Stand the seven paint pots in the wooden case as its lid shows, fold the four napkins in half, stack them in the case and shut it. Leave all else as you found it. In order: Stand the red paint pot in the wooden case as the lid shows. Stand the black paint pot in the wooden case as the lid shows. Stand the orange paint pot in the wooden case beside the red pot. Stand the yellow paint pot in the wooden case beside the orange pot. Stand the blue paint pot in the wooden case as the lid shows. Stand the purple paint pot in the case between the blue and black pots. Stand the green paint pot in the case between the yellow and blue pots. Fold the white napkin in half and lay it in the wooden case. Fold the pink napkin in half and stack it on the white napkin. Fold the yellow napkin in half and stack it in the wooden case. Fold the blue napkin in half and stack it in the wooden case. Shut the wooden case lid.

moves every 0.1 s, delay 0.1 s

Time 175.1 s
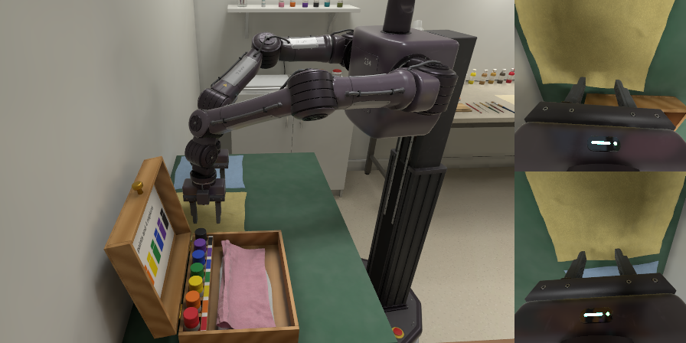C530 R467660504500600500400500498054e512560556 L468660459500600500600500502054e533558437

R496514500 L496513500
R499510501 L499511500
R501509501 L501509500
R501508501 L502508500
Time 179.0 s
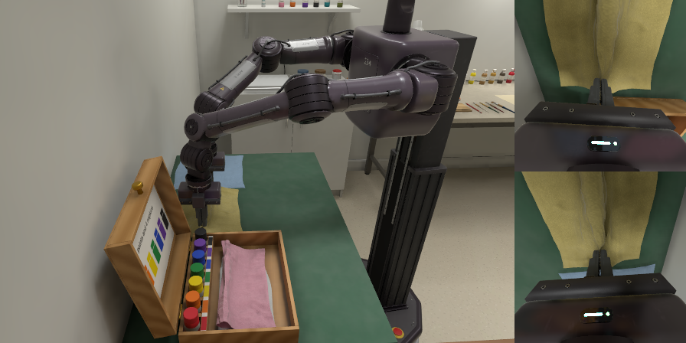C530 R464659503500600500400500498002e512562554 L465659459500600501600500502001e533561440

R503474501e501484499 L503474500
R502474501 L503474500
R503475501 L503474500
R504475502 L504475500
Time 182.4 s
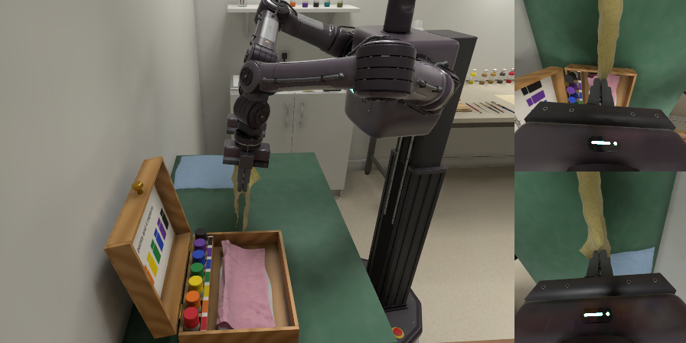C530 R495626495489599500401489498002e516533564 L496627450489599500599511503001e559537405

R534500483500500498500 L533499483500500498500
R528499486e504497484 L529499485500500498500
R523499489500500499500e506492486 L523499489500500498500
R517499493500500499500e505494489 L517499493
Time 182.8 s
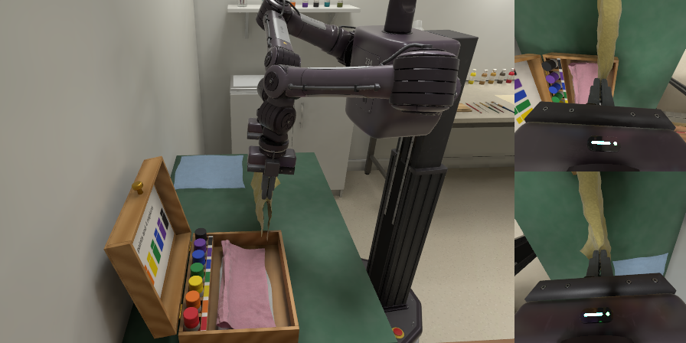C530 R510626487492600500400492498002e517532557 L511627442491600500600509503001e572539396

R512500496500500499500e502499493 L512499495499500499500
R506500499 L506499498
hold
R501499501
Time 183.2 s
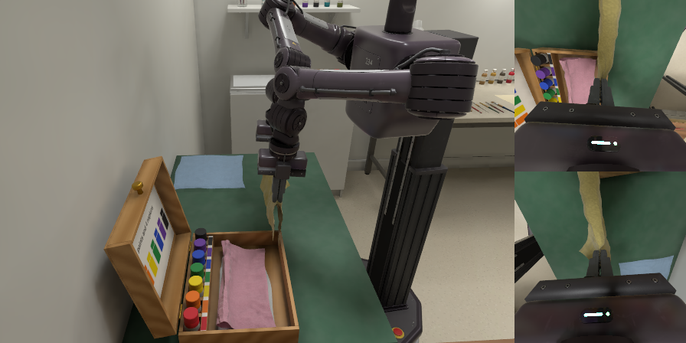C530 R515626484493600500400493498002e519530554 L516626439493600500600507503001e576540394

hold
hold
B500502500
B498508501
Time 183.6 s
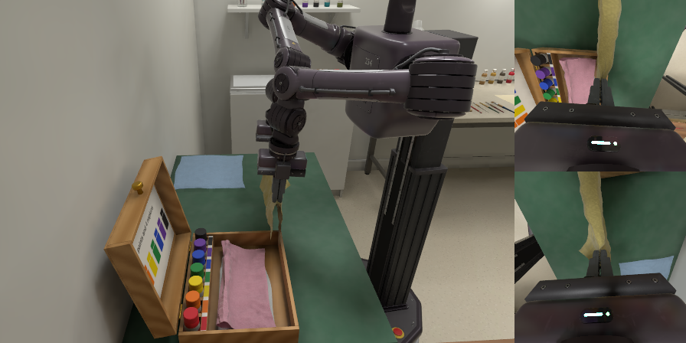C530 R515626484493600500400493498002e519530554 L516627439493600500600507503001e576540394

B495519502
B492530503
B490540504
B488547505
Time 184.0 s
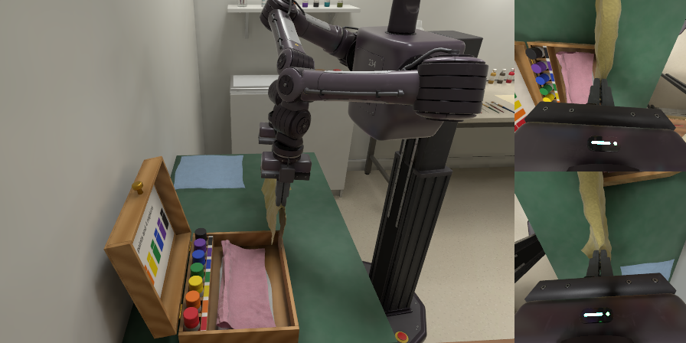C530 R518626478493600499400493497002e522530546 L519626433493600499600507503001e580540386

B487551505
B486552505
B487551506
B487549506
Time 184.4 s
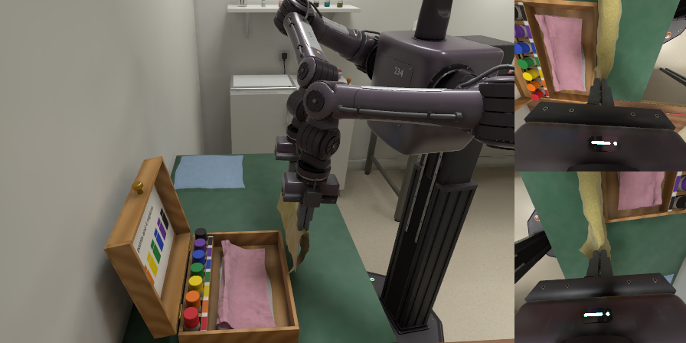C530 R529626454493600500400493495002e531530524 L531627409493600500600507505001e592540365

B489543505
B491535503
B493526503
B496516502
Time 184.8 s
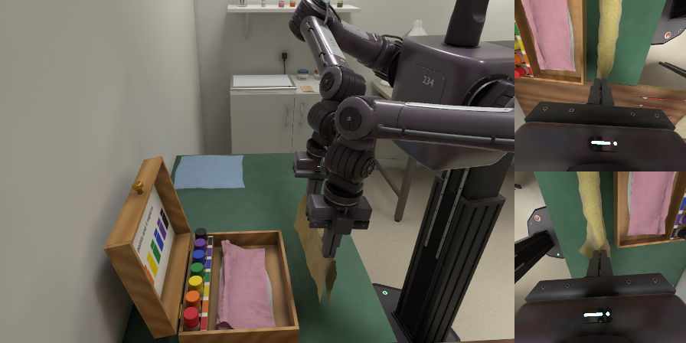C530 R538626434493600500400493494002e539530505 L541627390493600500600507506001e602540347

hold
hold
hold
hold
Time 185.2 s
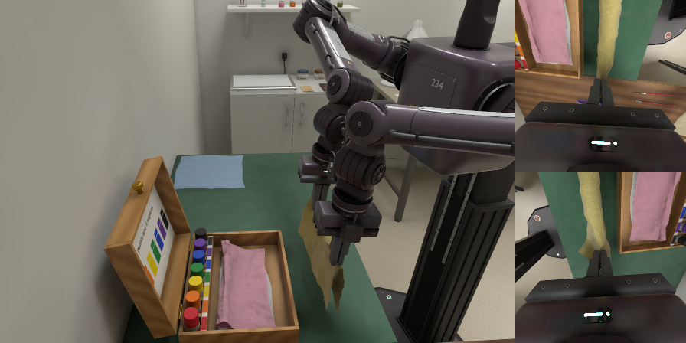C530 R540626431493600500400493494002e541530501 L543626386493600500600507506001e604540343

hold
hold
hold
hold
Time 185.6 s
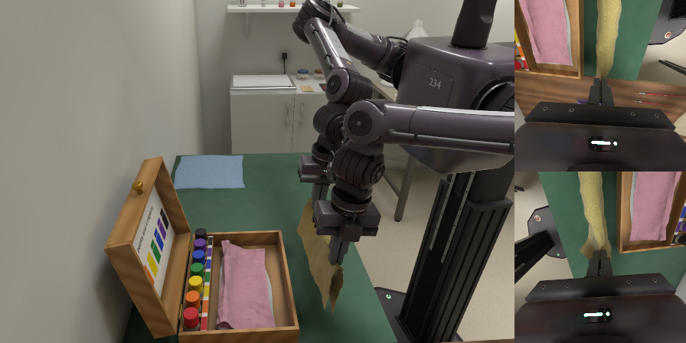C530 R540626431493600500400493494002e541530501 L543627386493600500600507507001e604540343

hold
hold
hold
hold
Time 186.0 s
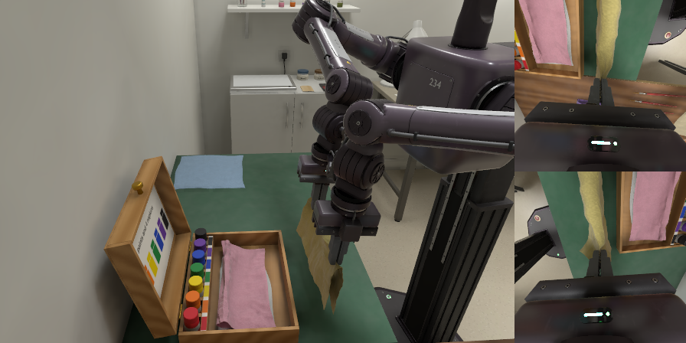C530 R540626431493600500400493494002e541530501 L542626386493600500600507506001e604540343

hold
hold
hold
hold
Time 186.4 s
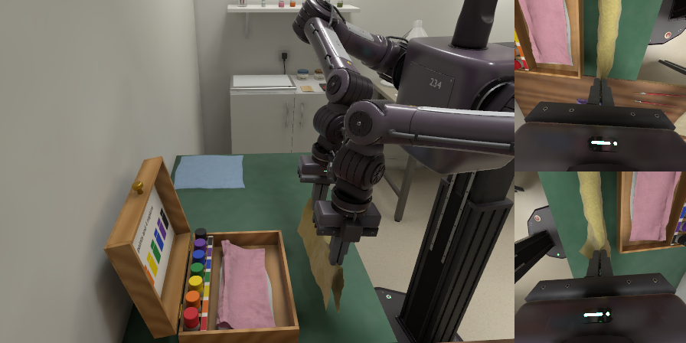C530 R540626431493600500400493494002e541530501 L543627386493600500600507506001e604540343

hold
hold
hold
hold
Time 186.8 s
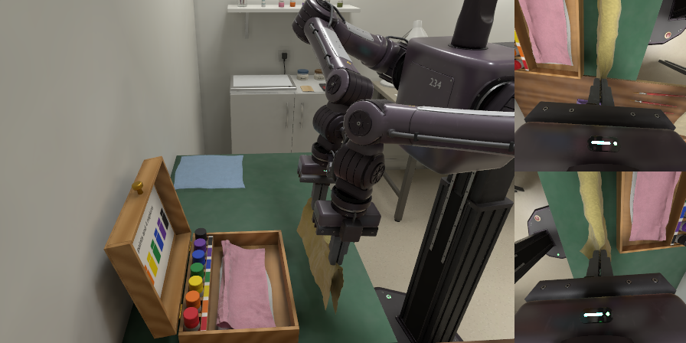C530 R540626431493600500400493494002e541530501 L543627386493600500600507506001e604540343

hold
hold
hold
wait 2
R499503502 L498503502
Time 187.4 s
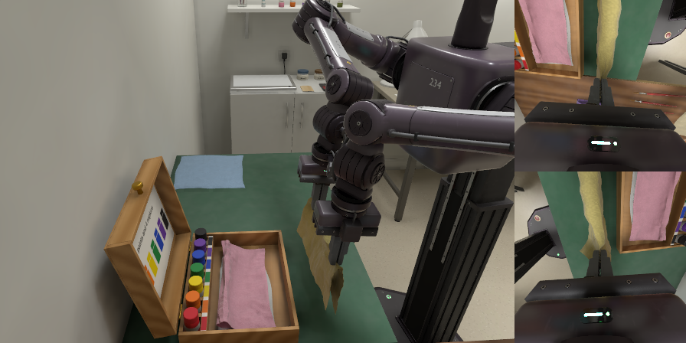C530 R540626431493600500400493494002e541530501 L543627386493600500600507506001e604540343

R496508502 L495507502
R492513503500500499500 L492512503500500499500
R488516504 L489516503
R484517504499501499500 L485517503
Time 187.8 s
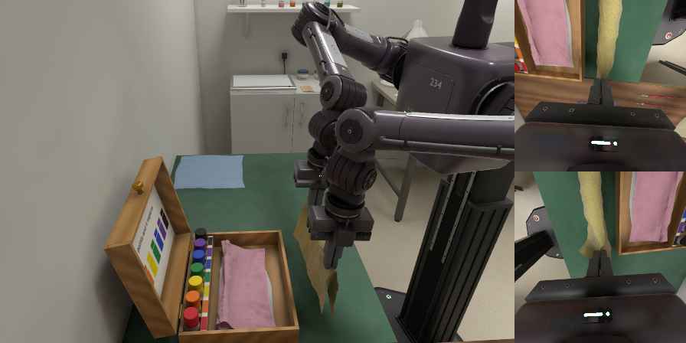C530 R537631431494600500400494494002e540532500 L540631387494600500600506507001e601541344

R482516503 L481515502499501500500
R479511503500500501500 L479511501
R476506502 L477506501500500502500
R475504500500500502500 L475503500
